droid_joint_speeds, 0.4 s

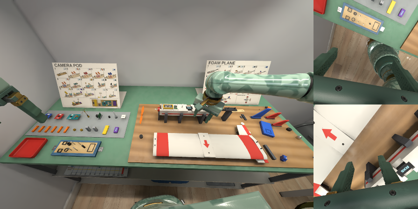R joints 102 59 -107 115 114 -91 -50, 434 -276 140, 1 1 -100, 73 68 1, 50. L joints 138 74 -109 122 154 -126 93, 365 342 330, 0 0 -100, 0 -100 0, 110. Torso joints 327. Base. Head -8 46. Camera 150 -11 564, 69 -10 -72, -14 -99 0

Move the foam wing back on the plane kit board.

[-0.25, 0.30, -0.02, 0.39, -0.39, 0.11, -1.12, 0.55, 0.00, 0.00, 0.00, 0.00, 0.00, 0.00, 0.00, 0.00, 0.001, 0.000, 0.000, 0.000, 0.00, 0.00]
